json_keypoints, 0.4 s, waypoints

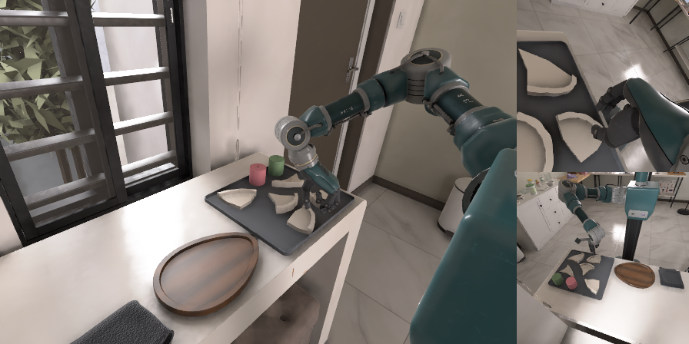R 415 -225 64, 7 5 -100, -80 -59 -9, 25, tips 15 27 124, 23 66 126, 6 67 125, -10 40 66, -22 39 59. Base. Camera 109 356 514, 58 -65 -49, -72 -69 6
{"arm": {"points": [406.0, -231.4, 183.5, 432.8, -212.1, 66.0, 397.1, -238.3, 62.0], "thumb": [14.8, 27.2, 124.1], "index": [23.2, 66.2, 125.6], "middle": [6.0, 67.2, 125.2], "ring": [-10.0, 40.4, 66.0], "little": [-21.8, 39.3, 59.1]}, "base": [0.0, 0.0, 0.000]}

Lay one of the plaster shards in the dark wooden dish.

{"arm": {"points": [407.2, -231.3, 145.3, 432.7, -212.8, 27.4, 396.8, -239.1, 24.0], "thumb": [14.7, 26.9, 124.2], "index": [23.2, 66.4, 125.7], "middle": [5.9, 67.3, 125.1], "ring": [-10.1, 40.5, 65.8], "little": [-21.5, 39.3, 59.2]}, "base": [-0.1, -0.2, 0.000]}
